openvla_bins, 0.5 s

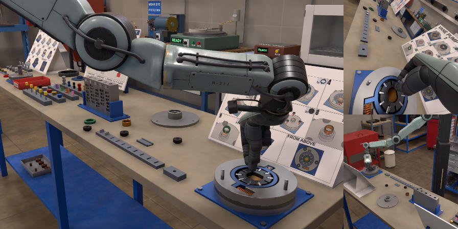R 193 113 814, 1 95 31, -4 -31 95, 1, tips 20 42 149, 22 70 150, 8 54 76, -13 52 68. Base. Camera 430, 0 -95 -31

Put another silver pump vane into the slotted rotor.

128 129 128 128 128 128 0 128 124 129 128 131 128 128 128 128 128 128 128 128 128 128
